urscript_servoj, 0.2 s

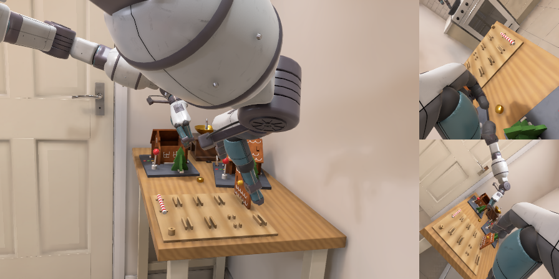R joints -38 114 36 108 -11 37 61, 635 -260 259, 33 34 -88, -12 94 32, 119, tips 21 -14 152, 30 130 154, 6 130 155. L joints 95 70 -94 80 130 -56 -107, 707 488 117, 32 -1 -95, 3 100 0, 12, tips 24 -35 133, 26 -81 136, 9 -54 93. Torso joints 502. Base. Camera 371 -930 480, 28 93 -22, 96 -27 6
servoj([-0.6588, 1.9944, 0.6256, 1.8784, -0.1907, 0.6532, 1.0727]) # right
rq_move(0) # right
set_thumb([0.021, -0.014, 0.152]) # right
set_index([0.030, 0.130, 0.154]) # right
set_middle([0.006, 0.130, 0.155]) # right
servoj([1.6581, 1.2161, -1.6351, 1.3945, 2.2715, -0.9699, -1.8688]) # left
rq_move(229) # left
set_thumb([0.024, -0.035, 0.133]) # left
set_index([0.026, -0.081, 0.136]) # left
set_middle([0.009, -0.054, 0.093]) # left
set_torso([0.502])
set_base([0.000, 0.000, 0.0000])

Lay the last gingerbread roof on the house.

servoj([-0.6629, 1.9956, 0.6264, 1.8773, -0.1895, 0.6522, 1.0705]) # right
servoj([1.6740, 1.2083, -1.6584, 1.5182, 2.1268, -0.8380, -1.8855]) # left
set_index([0.026, -0.082, 0.136]) # left
set_middle([0.008, -0.054, 0.093]) # left
